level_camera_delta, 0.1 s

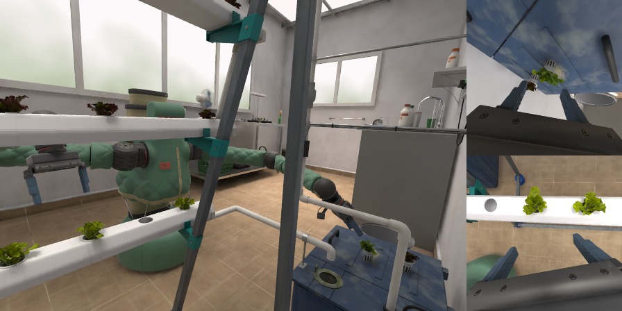R -483 232 588, 30 94 -16, -45 0 -89, 110. L 525 414 814, 63 76 -14, 7 13 99, 66. Camera 549, 1 16 99, 100 -5 0

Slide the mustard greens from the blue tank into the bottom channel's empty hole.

R500499500 L505519500500501484500
